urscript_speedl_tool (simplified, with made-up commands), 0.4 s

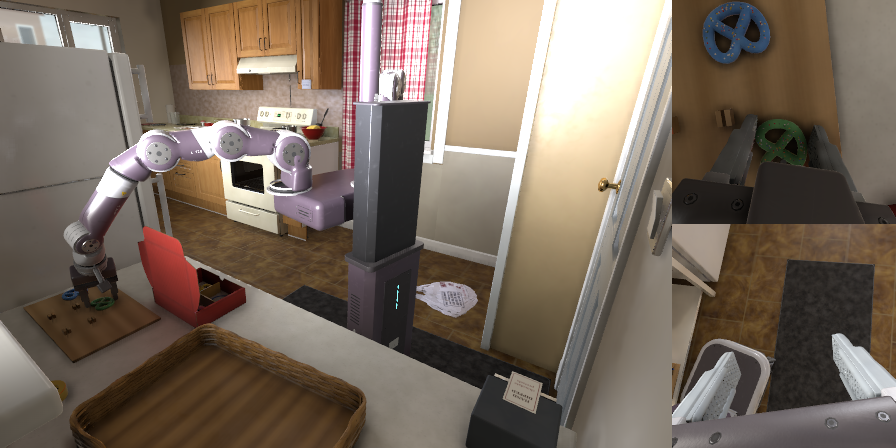R 109 438 1484, -50 85 17, 31 0 95, 94. L -644 542 846, -21 93 30, 82 0 58, 55. Base. Camera 566, 0 36 93, 100 -1 0

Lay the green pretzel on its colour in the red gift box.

right: speedl(in_tool([0.000, -0.001, 0.000, 0.00, 0.00, 0.00]), a=5)
right: rq_move(0)
left: speedl(in_tool([0.018, 0.002, -0.036, 0.01, -0.03, -0.03]), a=5)
left: rq_move(115)
set_base([0.000, 0.000, 0.000])
